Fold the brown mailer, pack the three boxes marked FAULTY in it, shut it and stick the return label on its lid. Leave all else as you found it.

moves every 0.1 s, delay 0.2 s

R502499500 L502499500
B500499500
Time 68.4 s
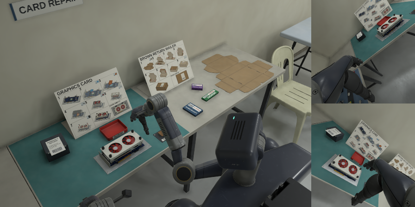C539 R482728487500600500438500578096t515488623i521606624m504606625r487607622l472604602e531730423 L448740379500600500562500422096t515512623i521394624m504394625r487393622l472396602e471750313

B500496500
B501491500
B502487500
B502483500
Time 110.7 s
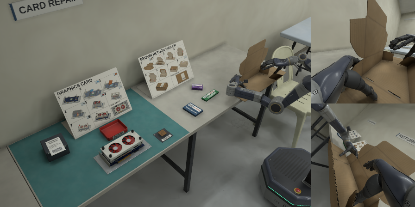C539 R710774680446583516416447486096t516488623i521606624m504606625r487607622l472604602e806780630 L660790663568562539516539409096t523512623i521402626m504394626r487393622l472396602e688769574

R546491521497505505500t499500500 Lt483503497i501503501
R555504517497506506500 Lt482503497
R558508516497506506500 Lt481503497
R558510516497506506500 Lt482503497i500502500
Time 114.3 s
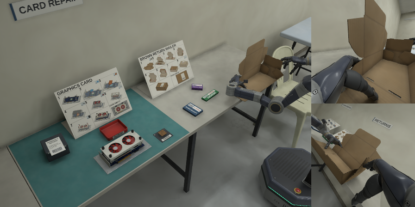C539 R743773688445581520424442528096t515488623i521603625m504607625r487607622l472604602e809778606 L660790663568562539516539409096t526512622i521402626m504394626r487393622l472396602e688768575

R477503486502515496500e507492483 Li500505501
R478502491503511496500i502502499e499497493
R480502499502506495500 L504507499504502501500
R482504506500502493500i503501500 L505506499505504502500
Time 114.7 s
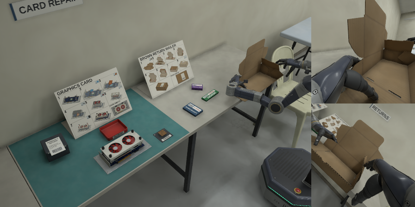C539 R732774682459584536430445546096t515488623i519607624m504607625r487607622l472604602e813773594 L660790663568562539516539409096t526512622i521403626m504394626r487393622l472396602e688768575

R484505510499501493500 L506506499505505502500t486503498i501505501
R485505510499501493500i503503499 L506506499505505501500t486503498i502505501
R485504510500501493500 L506506499505505501500
R486505509500501491500 L506506499504504502500i503504501
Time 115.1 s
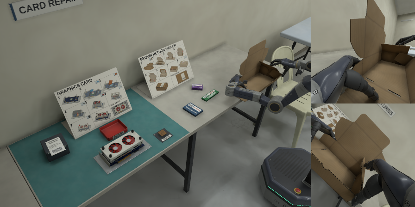C539 R725774685468586538428451550096t515487623i521607624m504607625r487607622l472604602e810778608 L660790663570561538512542410096t527513622i519404626m504394626r487393622l472396602e686767576

R489507505499501485500i502500500
R491509502499501481500t501503501
R493509501500501480500i501500500 Li504504501
R495510501501501480500 Li505504501
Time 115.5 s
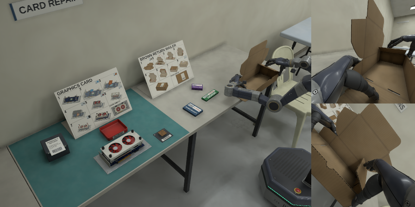C539 R719776687484591539422464551096t514485622i522607624m504607625r487607622l472604602e809780634 L661790663571560537510544411096t528512622i518404626m504394626r487393622l472396602e686767576

R497511502503500480500t502504502i500501500
R499511502503500483500i499501500 Li506504501
R500507502501500490500
hold
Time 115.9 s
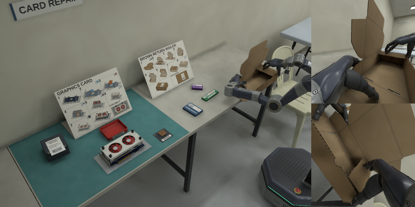C539 R718779688509590542415485551096t515487623i522606624m504607625r487607622l472604602e802776652 L660790663571560537510544411096t528512622i519404626m504394626r487393622l472396602e686767576

Rm501500500
Li506503501
R505503499499498499500i500502499
R513504493496494497500t500503501
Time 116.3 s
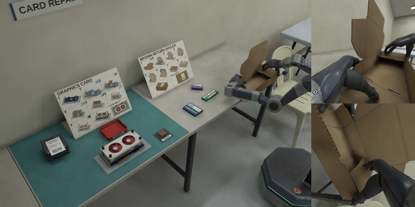C539 R718780688514589543414489550096t516488623i521605624m504607625r487607622l472604602e801775653 L660790663570560537510544411096t528512622i520404626m504394626r487393622l472396602e686767576

R517504492493488495500i500502499
R514503502492480497500m500499500
R509503511492474500500t499501500
R507503514492473501500t497501500m500497501 Li502503500
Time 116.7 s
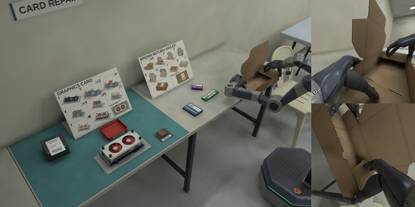C539 R722781685511591539408495538096t517490624i521605624m504608625r487607622l472604602e806777648 L661790663571561536509543410096t529513622i523403627m504394626r487393622l472396602e686767576

R506502515492473500500t496501500e512492520 Li501502500
R504502515492473496500t497500500i501503499 Lt485504498
R503502514492473492500t500498499m500498500 Li500502501
R501502513491474490500m501498500
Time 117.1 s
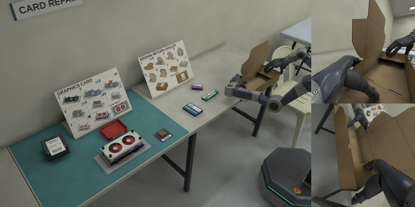C539 R724782690496595530400497498096t515490624i521605625m504607625r487607622l472604602e811774656 L661790663571560537509544410096t529513622i523403626m504394626r487393622l472396602e686767576

R499502512491475489500i500501500
R499502512493476487500i500499500 Li500503500
R499501511495478484500 Li500502500
R500502510500483479500 Li499502500
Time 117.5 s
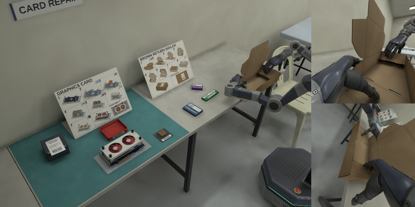C539 R724783695502599517409508460096t515488623i522607624m503607625r487607622l472604602e807762674 L661790663571560537509544411096t530513622i522403627m504394626r487393622l472396602e686767576

R501502508506489476500 Li500501500
R503501507512493477500i499500500m501498501 L502505498503501501500i500501500
R506500507513496483500 Li500501500
R509501508507498492500m501498501
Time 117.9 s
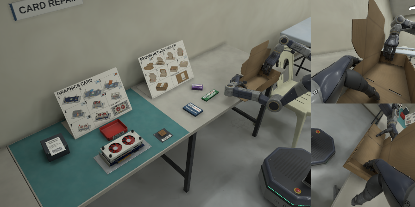C539 R725783700529593523428537441096t515488623i521606624m504606625r487607622l472604602e795749685 L661790663571560536508544411096t529513622i521403626m504394626r487393622l472396602e686766576

R512504510503500497500i500497501
R512505510m501493502 Li500503501
R511507509i500493502
R509511507i500492503m501490503 L501505499i500505501
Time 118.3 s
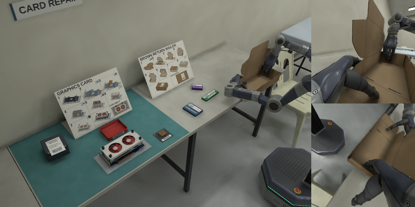C539 R727782702536587532434548443096t515488623i521611622m504611624r487609621l472604602e795748686 L662790663571560537508545411096t530510623i521402626m504394626r487393622l472396602e686767576

R507514506i500491503m500489503r501497501
R506515505i500489503m500489503r501497501
R503512503i500488504m500489503 Lt484508497
R496506496i500488504
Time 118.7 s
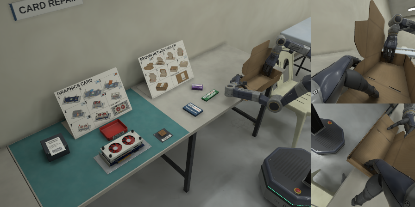C539 R728784703535588532433547442096t515488622i521609623m505610624r487608621l472604602e796749686 L662790663571560537508545411095t530509623i521403626m504394626r487393622l472396602e686767576

R492504492501500502500i500488503r499500500 Lt484509497
R494506493500498515500i500491502m499496501r499501500e519516491
R497506494499496527500m499503499e537528481 Lt485509497
R498506493499495532500m499507498
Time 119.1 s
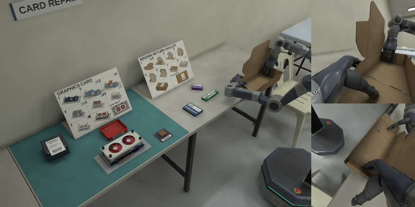C539 R726786701534588532433547442095t515488623i521597627m505600627r488606622l472604602e795750685 L662790663571560537508545411095t530509623i521405626m504394626r487393622l472396602e686767577

R498506495500496528500i499500500 Lt481508496
R498507498500498515500m500504499
R499509499i499502500 Lt484508496
R499510500i500502499 Lt484508496
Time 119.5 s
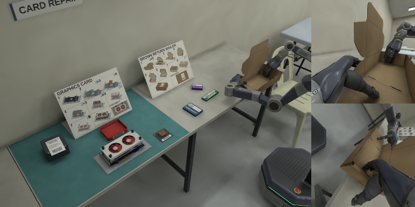C539 R724789699493595531424515437096t515488623i521594627m504605625r487607622l472604602e810763673 L662790663571560537508545411096t530510624i520404626m504394626r487393622l472396602e686767577

R500509500 Lt484507497
R500509500i501503499 Li502503501
Lt484506497
Ri503502500
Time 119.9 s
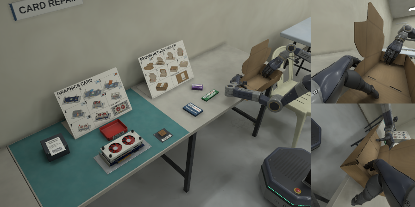C539 R723792699488594530424510436096t515488623i519596626m504606625r487607622l472604602e811765670 L662790663571560537509545411095t528509623i520404626m504394626r487393622l472396602e686767577

Lt483506497
Ri503501500 Lt482506497
Ri503502499 Li502502501
Lt481507497
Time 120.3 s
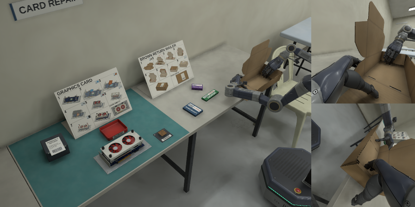C539 R723792699487595530423509436096t515488623i519596626m504606625r487607622l472604602e811766670 L662790663571560537509545411095t529509623i520404627m504394626r487393622l472396602e686767576

Ri503502500 Li502502500
Lt480506497i501501500
R500508499i504501500 Li501499499
Ri504500500 Lt479506496i501501500
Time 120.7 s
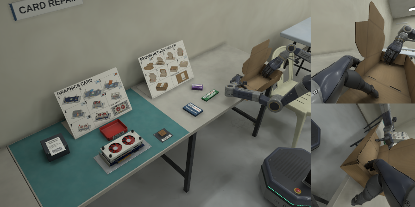C539 R723792699487595530423509436096t515488623i520596626m504606625r487607622l472604602e811766670 L662790663571560537509545411095t529509624i521404627m504394626r487393622l472396602e686767576

Lt479506496
Ri504499501
Ri504498501
hold
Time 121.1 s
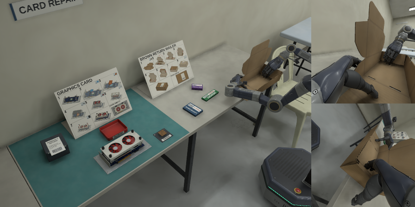C539 R723792699487595530423509437096t515488623i520596626m504606625r487607622l472604602e811766670 L662790663571560537509545411095t527509623i521403626m504394626r487393622l472396602e686767576

Ri504498501
Lt479507497
Ri504498501
Lt478506496
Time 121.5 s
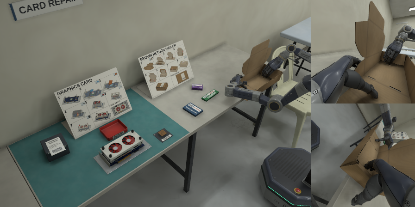C539 R723792699487595530423509437096t515488623i520596627m504606625r487607622l472604602e811766670 L662790663571560537509545411095t527509623i521403626m504394626r487393622l472396602e686767576

hold
Ri504499500 Lt477505496i502502501
Ri504500500
Lt478505496
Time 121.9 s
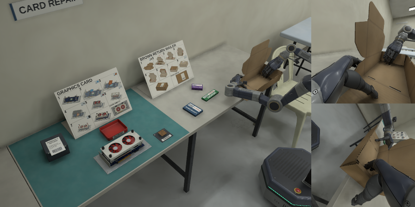C539 R723792699487595530423509437096t515488623i520596627m504606625r487607622l472604602e811766670 L662789663571560537509544411095t527509624i521403627m504394626r487393622l472396602e686767576

Li502499500
Li502498499
Lt479505496
Ri505500500 Li501498499
Lt478505496
Lt481506496i501500500
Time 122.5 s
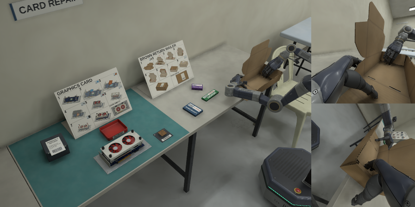C539 R723792699487594530423509437096t515488623i520596626m504606625r487607622l472604602e811766670 L662789663571560537509544411096t526509624i521401626m504394626r487393622l472396602e686767576

Lt482506497i501502501
Ri504499501 Lt483506497
Lt484506497i501503501
Ri504500500 Lt485506496i500504501
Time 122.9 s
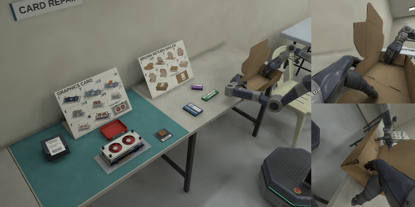C539 R723792699487594530423509437096t515488623i521596626m504606625r487607622l472604602e811766670 L662789663571560537509544411096t527510624i521400626m504394626r487393622l472396602e686767577

Ri504502499
Li500504501
hold
hold
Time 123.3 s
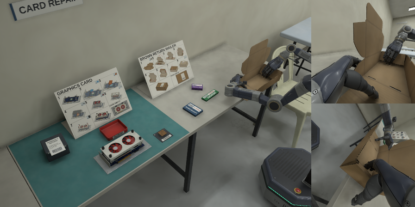C539 R723792699487595530423509437096t515488623i521596626m504606625r487607622l472604602e811766670 L662790663571560537508545411096t528510623i521401626m504394626r487393622l472396602e686767577

hold
Ri504500500
hold
Ri504499501
Ri504498501
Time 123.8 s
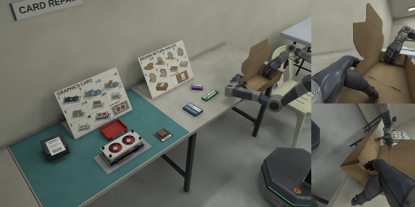C539 R723792699487594530423509437096t515488623i521597626m504606625r487607622l472604602e811766670 L662790663571560537508545411096t528510623i521401626m504394626r487393622l472396602e686767577

Lt484506497i501503501
Ri504498501
Li501503500
Li501503500
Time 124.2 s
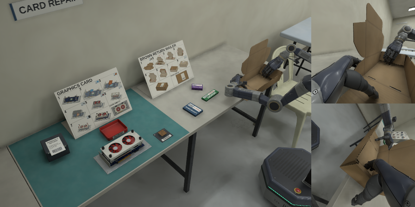C539 R723792699487594530423509437096t515488623i521596626m504606625r487607622l472604602e811766670 L662790663571560537509545411096t528510623i521400626m504394626r487393622l472396602e686767577

Li501502500
Ri504499500
Ri504500500 Li501503501
Lt484507497i501504501
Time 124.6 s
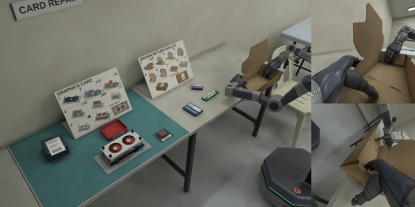C539 R723792699487594530423509437096t515488623i521596627m504606625r487607622l472604602e811766670 L662790663571560537508545411096t528510623i521401625m504394626r487393622l472396602e686767577

Li501505501
hold
L498504498i501505502
Ri504500500 L485495494
L469485488i500506501
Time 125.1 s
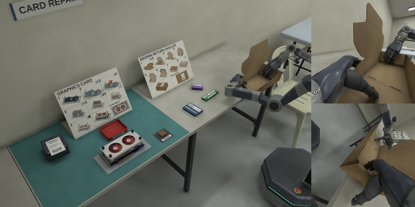C539 R723792699487595530423509437096t515488623i521596626m504606625r487607622l472604602e811766670 L662789663571560537508545411096t528510623i521401626m504394626r487393622l472396602e686766577

L460484480i500503500
Ri504501500 L460488475500501502500t500499502i500491498
L468493477495501506500t502497503i500488497
L479495483489501511500t500496502i500491497
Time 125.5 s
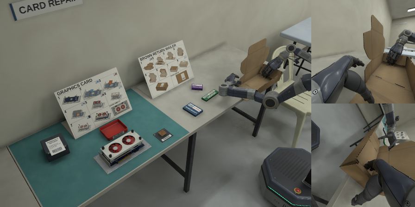C539 R723792699487595530423509437096t515488623i521595626m504606625r487607622l472604602e811766670 L648784657571560537507546411096t513516620i521406627m504394626r487393622l472396602e678761577

L491497491485502515500t501498501e493496490
Ri503501500 L500499497482502517500e497500491
L505501499481502517500
L507501501483502516500
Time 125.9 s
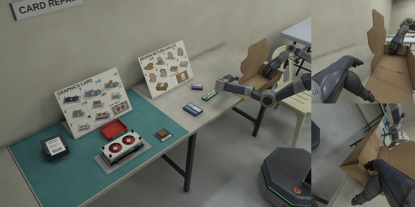C539 R723791699487595530423509437096t515488623i521596626m504606625r487607622l472604602e811766670 L640783650559578523498529404096t514513623i521399626m504394626r487393622l472396602e671755574

L517501511490501510500
L526501519
L527502505
L526503486
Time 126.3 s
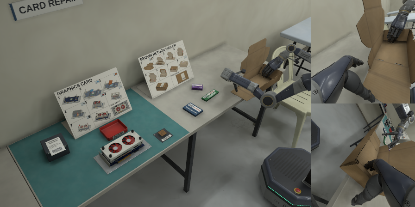C539 R723792699487595530423509437096t515488623i521596626m504606625r487607622l472604602e811766670 L646784653543590505493509401096t515513623i521399626m504394626r487393622l472396602e674758574

L527504480
L529504484500500500500i500495498
L532503493499499500500i500495498
L533503502497498500500i500495498
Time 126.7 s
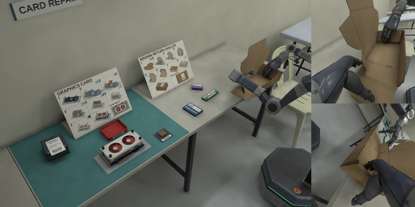C539 R723792699487595530423509437096t515488623i521596626m504606625r487607622l472604602e811766670 L657785648543590505493509401096t515513623i521398625m504394626r487393622l472396602e681765569

L533503510497495500500i501494498
L531502515497492501500
L528501520496489503500i501494498
L521500520497487504500i501497499
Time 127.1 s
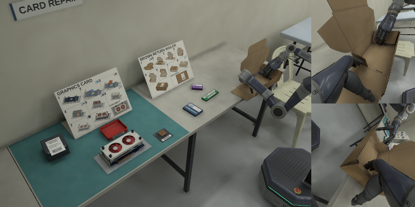C539 R723792699487595530423509437096t515488623i521596626m504606625r487607622l472604602e811766670 L673787650541591505502505400096t515513623i521393624m504394626r487393622l472396602e692773566

L496498501499485506500e509504493
Ri503500500 L472495480500484509500i501500500
L467494469500482509500
L475495466499480509500i500502501
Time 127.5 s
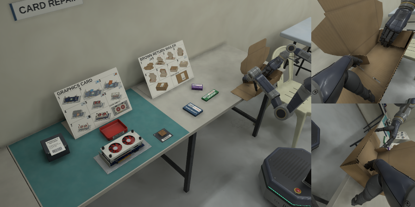C539 R723792699487595530423509437096t515488623i521596626m504606625r487607622l472604602e811766670 L671786651530595511524503403096t515512623i522391623m504394626r487393622l472396602e698775563

L495497467498477509500i499502501
L514497473497475508500
Ri503500500 L529498496496477506500
Ri503499501 L532499518496482505500i500501500
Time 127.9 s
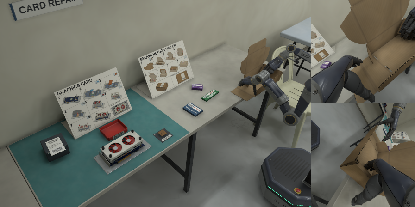C539 R723792699487595530423509437096t515488623i520596626m504606625r487607622l472604602e811766670 L667784637513598516556507417096t515512623i521393624m504394626r487393622l472396602e714780558

L511499527498490503500
Ri504498501 L487499529
L479501531
L485502530
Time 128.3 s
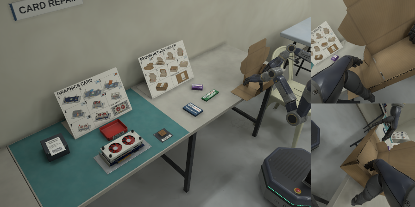C539 R723792699487595530423509437096t515488623i520596627m504606625r487607622l472604602e811766670 L672783647505599515569507428096t515514623i521395624m504394626r487393622l472396602e710779561

L505507520501503498500t500498501
L525511511501505497500t500497501
Ri504500500 L533510512500504498500
L532506518500502498500i500501501
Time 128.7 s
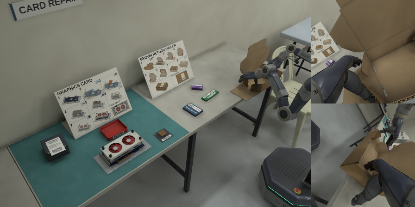C539 R723792699487595530423509437096t515488623i520595627m504606625r487607622l472604602e811766670 L671785656508599515567506426096t514513623i521394624m504394626r487393622l472396602e704777565

L532505522e493497511
Ri504501500 L532504523t509501501
L523502518t507503500i502498500
Ri504501500 L511500510500500500500t505503499
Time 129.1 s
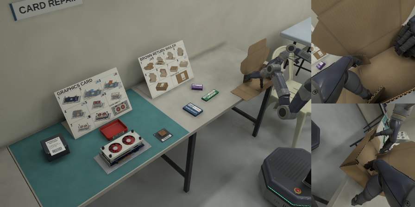C539 R723792699487595530423509437096t515488623i521595626m504606625r487607622l472604602e811766670 L687788665511598514565504424096t514510624i520396625m504394626r487393622l472396602e703776569

L487499489500501501500t503504499
L465498468502503504500
L457498458504504505500t500504499i500498499
L461500456505504507500t499503499
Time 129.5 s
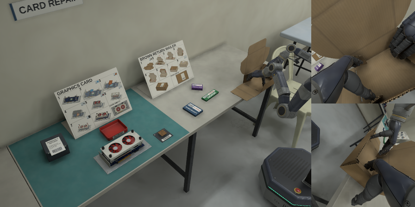C539 R723792699487595530423509437096t515488623i521596626m504606625r487607622l472604602e811766670 L682788662508599515563507423096t518512623i522396625m504394626r487393622l472396602e706778566

L473503455509506510500t498501499
Ri504500500 L484506455514508512500t497499500
L490507455516507513500i500496499
L491509456515507514500e563488494
